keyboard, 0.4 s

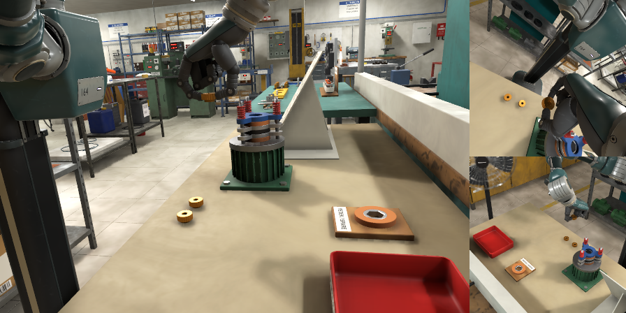R -47 71 589, 0 100 -1, -94 0 33, 11, tips 17 28 106, 17 65 108, 7 45 62, -10 43 56, -22 42 51. Base. Camera 264, -2 28 96, 100 7 0

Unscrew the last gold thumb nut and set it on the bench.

> a35 f22 s64 e47 x11
